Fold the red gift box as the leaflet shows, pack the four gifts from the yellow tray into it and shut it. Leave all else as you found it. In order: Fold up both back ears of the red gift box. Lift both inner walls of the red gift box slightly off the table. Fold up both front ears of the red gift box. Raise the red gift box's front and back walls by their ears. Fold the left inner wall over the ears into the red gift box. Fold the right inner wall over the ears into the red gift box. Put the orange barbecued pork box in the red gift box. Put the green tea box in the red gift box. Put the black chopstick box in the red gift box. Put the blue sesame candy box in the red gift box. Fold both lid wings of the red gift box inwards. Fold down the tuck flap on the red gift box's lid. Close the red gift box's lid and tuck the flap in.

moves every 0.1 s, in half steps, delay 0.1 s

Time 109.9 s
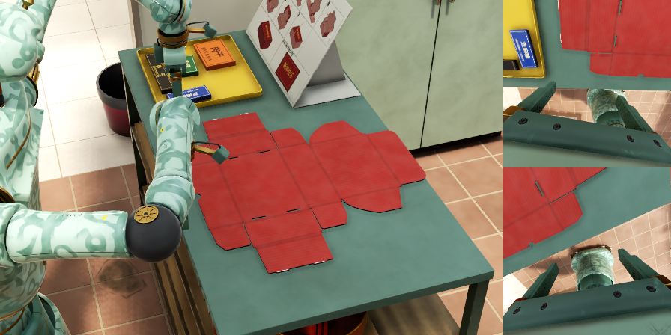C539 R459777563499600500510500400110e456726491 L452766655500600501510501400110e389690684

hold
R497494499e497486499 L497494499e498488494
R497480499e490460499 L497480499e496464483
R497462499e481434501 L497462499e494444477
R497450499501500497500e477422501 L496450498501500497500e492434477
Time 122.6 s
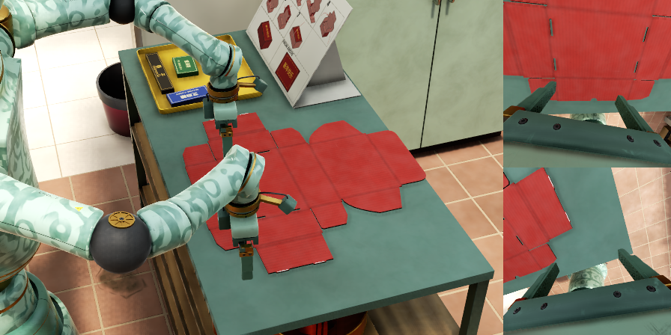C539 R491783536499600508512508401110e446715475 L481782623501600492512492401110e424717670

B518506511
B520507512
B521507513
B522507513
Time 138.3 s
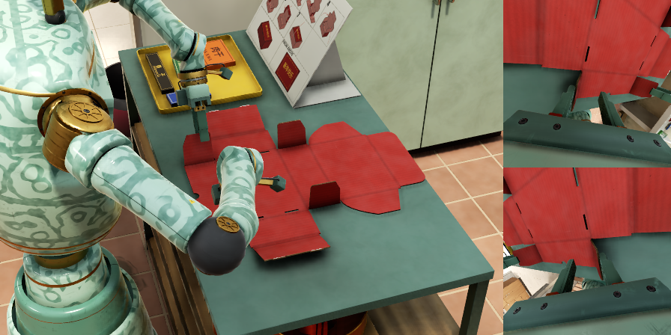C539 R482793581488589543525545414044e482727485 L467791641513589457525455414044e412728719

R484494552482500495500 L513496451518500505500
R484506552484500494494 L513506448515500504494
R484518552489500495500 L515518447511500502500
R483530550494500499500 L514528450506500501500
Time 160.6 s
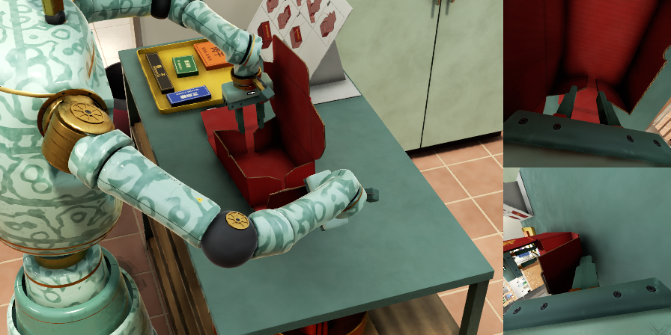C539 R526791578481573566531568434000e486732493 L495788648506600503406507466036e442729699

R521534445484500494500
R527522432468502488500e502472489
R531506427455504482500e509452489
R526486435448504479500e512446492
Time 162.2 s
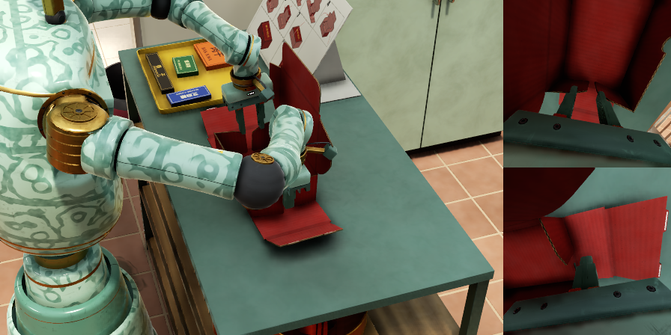C539 R513798588498600505536505407000e498721518 L495788648508600503406508466036e442730699

R491502518 L503502483498500501507
R492502510 L503510486
R501500497 L501516494
R521488462506500501500 L500516500
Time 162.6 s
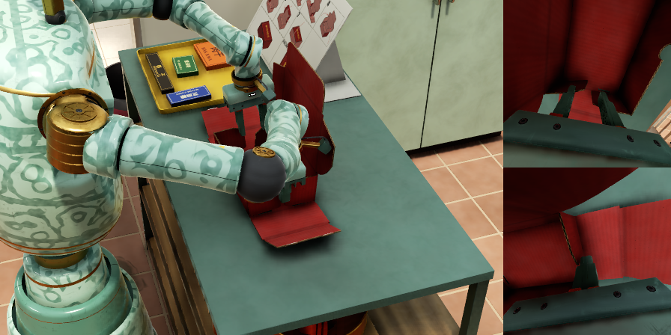C539 R511798592498600505536505407000e499722522 L496788646508600503406508466043e443730698

R542476426512500504500
R556476407518500502500
R560482407520498501500
R562488406520498501500
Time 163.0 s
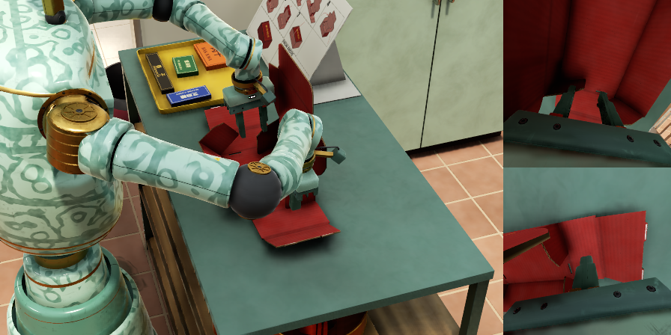C539 R518794580497599513536513408000e496721507 L496789646508600503407508465043e443730698

R562492408520500501500
R558512413522500500500
R552526422522498500500
R532522450
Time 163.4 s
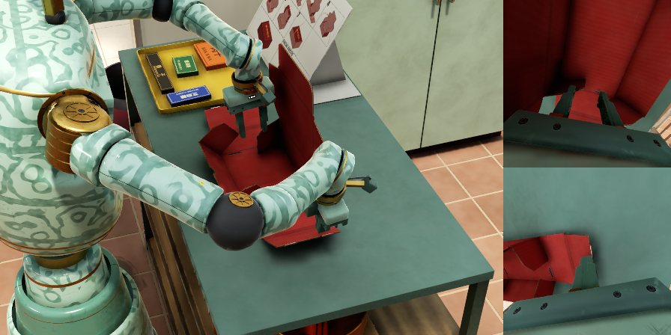C539 R531794561496596528537527411000e488722492 L496789646508600503406508466043e443730698

hold
hold
R499500503
R495498503499496498500
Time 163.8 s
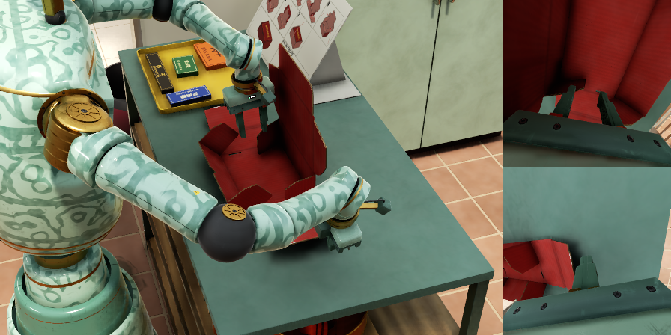C539 R535796554496594533537532413000e486724489 L496789646508600503406508466043e443730698

R470478520493474490500e502480496
R442454539486448483512
R428444550483432478500
R426448554481426479512
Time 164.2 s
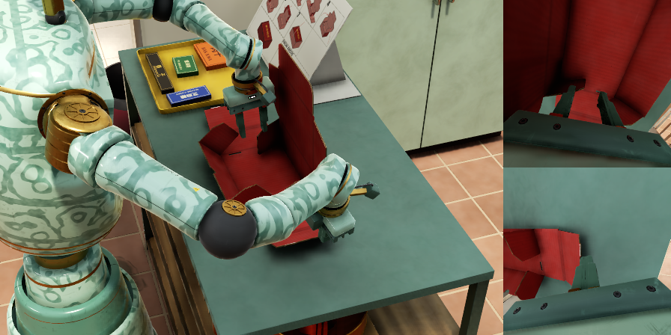C539 R528792558496596528555525420012e486721489 L496789646508600503406508466043e443730698

R427460560482422483500
R429470567483418485511
R429480574483412489500
R431486577482410491511
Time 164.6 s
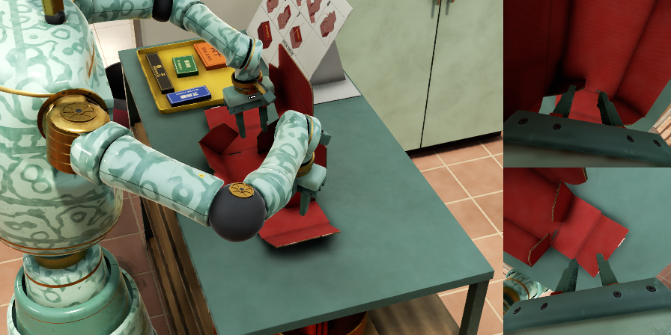C539 R513783571498599514592507461035e491717495 L496789646508600503406508466043e443730698

R432490579483408492500
R438490573486416493511
R459494547489448495500
R485498517496480498500
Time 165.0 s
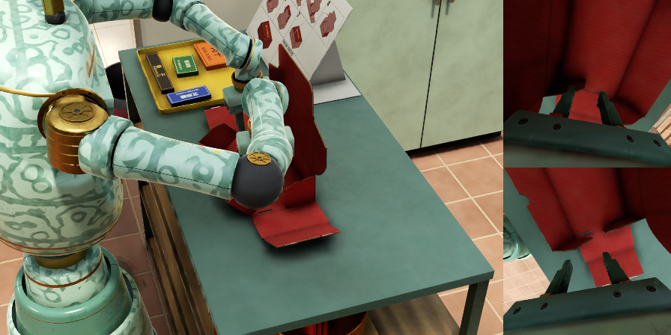C539 R499780586499600502597500525057e498716514 L496789646508600503406508466043e443730698

hold
R502500499
hold
hold
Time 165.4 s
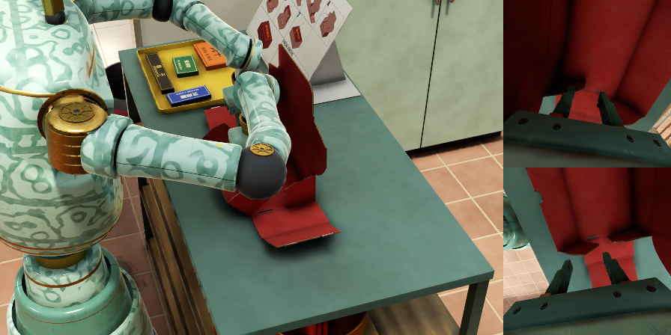C539 R497780589500600500594500533057e499716517 L496789646508600503406508466043e443730698

hold
R501518504
R499536510
R498536508
R503522505
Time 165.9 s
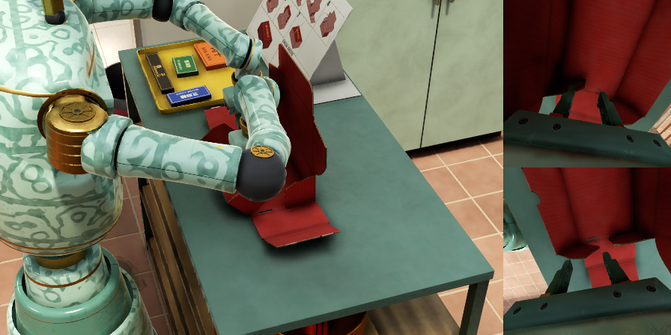C539 R497784590500600500594500533057e499718518 L496789646508600503406508466043e443730698

R512512504
R522508507
R531510511
R538512513
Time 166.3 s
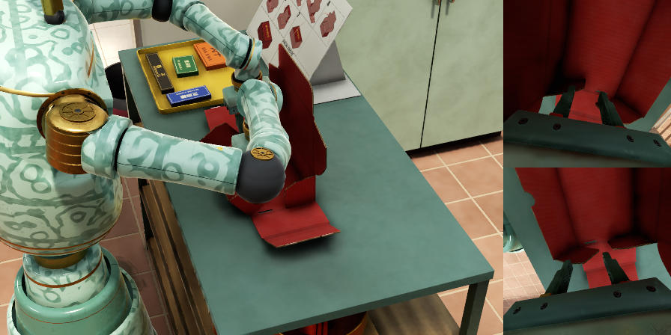C539 R499786591499600500594501533057e499720519 L496789646508600503406508466043e443730698

R539516515500500500500
R537520516498500501500
R533524517499500503500
R526524514499500503500
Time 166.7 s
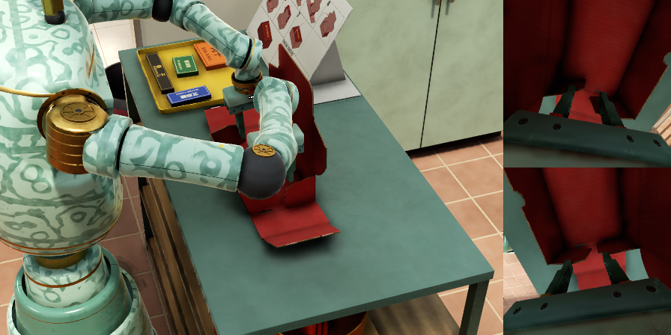C539 R507787594498600499594502533057e499721524 L496789646508600503406508466043e443730698

R514520510
R502514511
R496514515
R495516518501502497504
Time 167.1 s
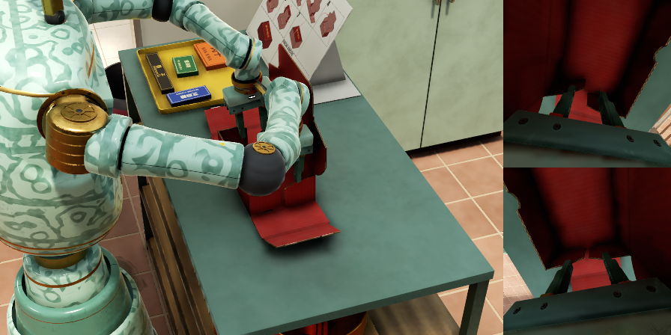C539 R511789596496600499594504533056e499723527 L496789646508600503406509466043e443730698

R494516513500500500500
hold
hold
L516506506503504491500
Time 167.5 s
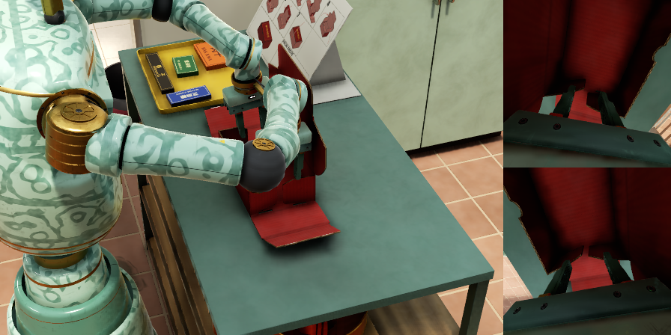C539 R510789599497600498594503533059e499723529 L496789646508600503406508466043e443730698

L528504513506508484467
L515502526504506488500
L494496531499500496500
L487468535497494499500
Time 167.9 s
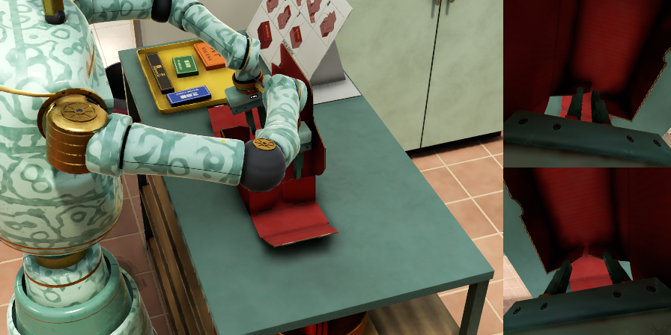C539 R510789599497600499594503533059e499723529 L499790649516599505406517469010e442731699

L489444538494482502500
L485456553484458501500
L480484571473434503497
L478502582467422505500
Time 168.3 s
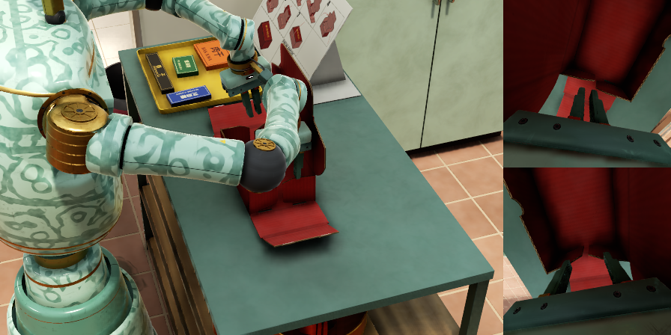C539 R510789599497600499594503533060e499723529 L496782657516599502412515455010e435726706

L479506584466420503495
L479506581466420503500
L479510581467420505500
L482524582469422511500
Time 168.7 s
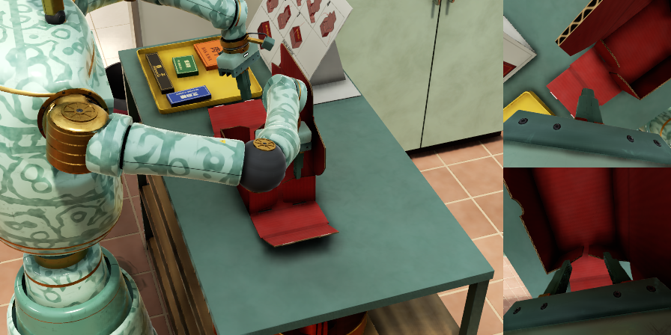C539 R510789599497600499594503533060e499723529 L491782674517598487452496412000e419726717

L486542579471426517500
L490554579472428519500
L493556572474432519500
L495536547484458513500
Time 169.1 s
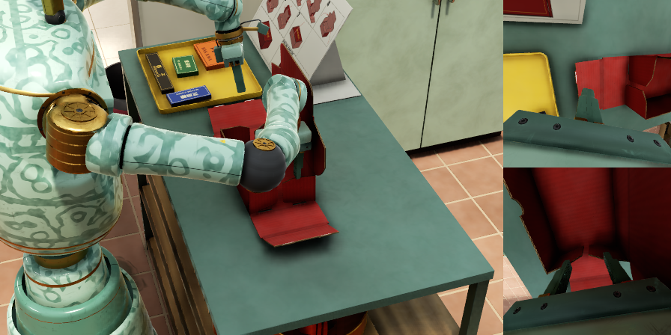C539 R510789599497600499594503533060e499723529 L488790691518595475507473404000e409727720

hold
L500500500500498500500
hold
L501502502499500498500
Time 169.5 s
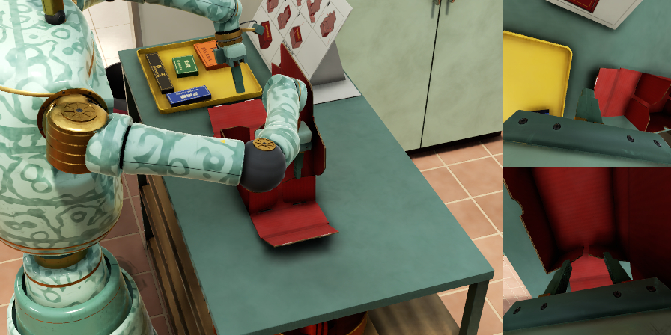C539 R510789599497600499594503533060e499723529 L487795697518594471527467409000e407728720

L505514504489502498500
L507526507478504496500
L508534504471504493500
L506538494464502490500
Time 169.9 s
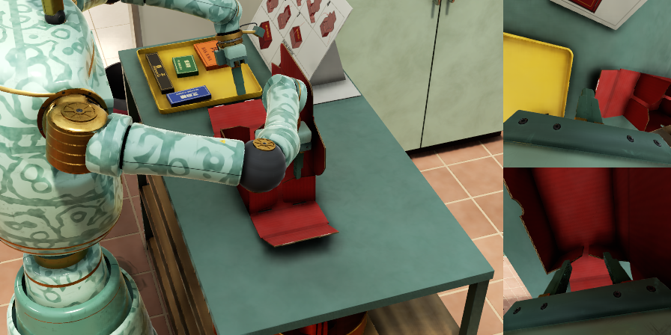C539 R510789599497600499594503533060e499723529 L488797698519591463525460412000e407730720

L511528469453502488500
L518508447448502487500
L521472438461502492500
L521450441480502499500
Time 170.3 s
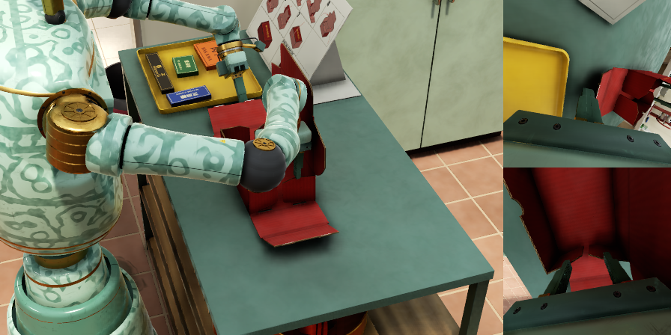C539 R510789599497600499594503533060e499723529 L490803692525573436519432429000e409739716

L517478450496500505500
L512526461507500510500
L507548471531500518500
L504538485552500521500
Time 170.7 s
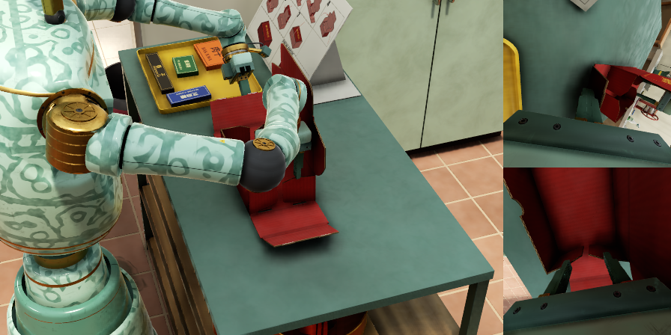C539 R510789599497600499594503533060e499723529 L494799682522570432521428433000e412740714

L504504492541500511500
L503478493513500501500
L504458488491500489500
L509446474478500481500
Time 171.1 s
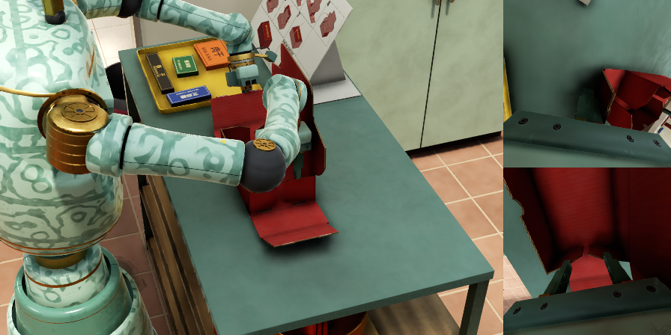C539 R510789599497600499594503533060e499723529 L494802680516586451526448418000e416736714

L515442461473500482500
L517446453474502486500
L511466466484502491500
L506488487
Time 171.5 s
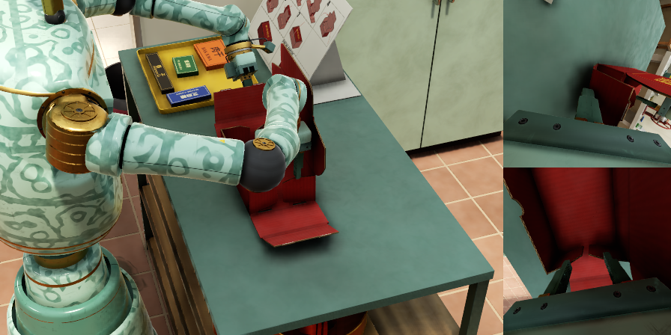C539 R510789599497600499594503533060e499723529 L497790673525574437519433428000e413736716

hold
L502500499
hold
L503500498498500501500
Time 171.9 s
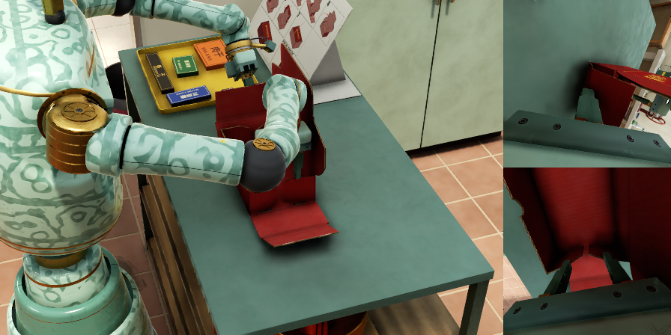C539 R510789599497600499594503533060e499723529 L497789671526572435517431430000e412736716

L504496492493500497500
L506492491491500494525
L504498499494500494500
L503504505498500497540
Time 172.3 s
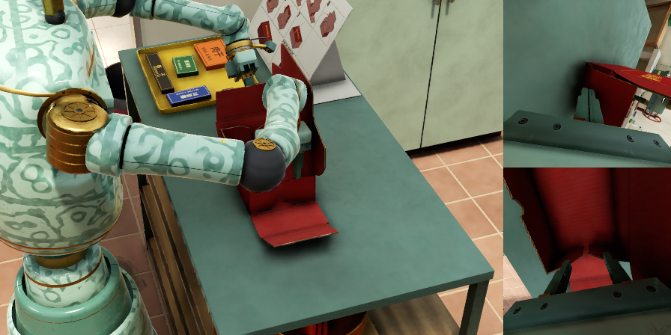C539 R510789599497600499594503533060e499723529 L498788670527569433516428432015e412737716

L507506488498500497540
L513504462495500496520
L516498451499500496500
L516492451507500496491
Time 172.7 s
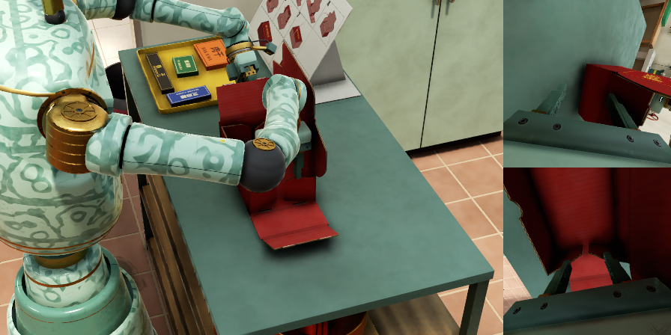C539 R510789599498600499594502533060e499723529 L499789668529566431514426434074e412739715

L515490454511500498500
L513492455514500500493e522484497
L514510442538498503500
L516528434560494503500
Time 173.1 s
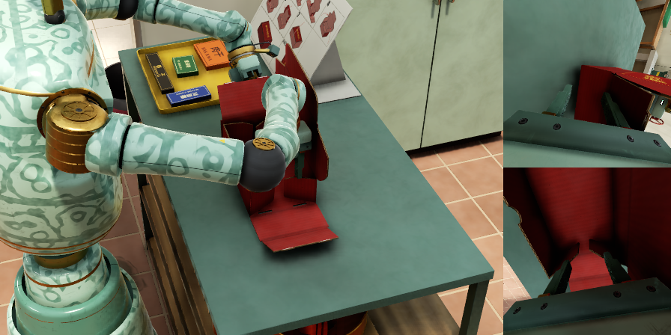C539 R511789599500600498595501532061e499722529 L501787661532570436513430430056e415737714

L517532450558490497500
L512538471547490491494
L500530500536490486500
L491526508532492483488
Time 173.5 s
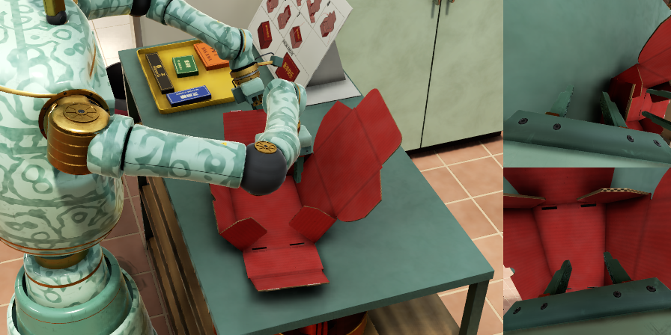C539 R510792599497600498594503533060e499724529 L505793652536587467517459410050e426734710

L492522510535490488500
L492522510538486496489
L495520511536484500500
L494520509531486499490
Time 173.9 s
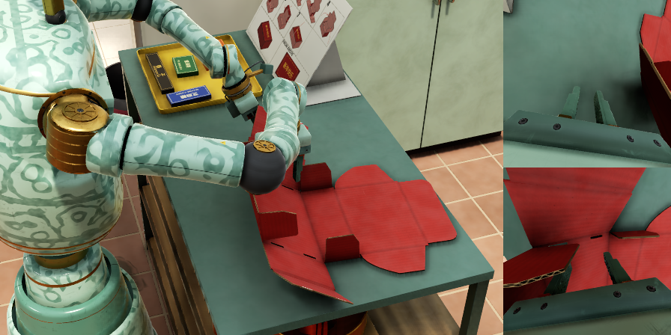C539 R510791599496600499594504533060e499724529 L503798654544589493522481404027e428736708

L494516509522490500500
L496512508513494501491
L497510507508496502500
L498510504507496503500
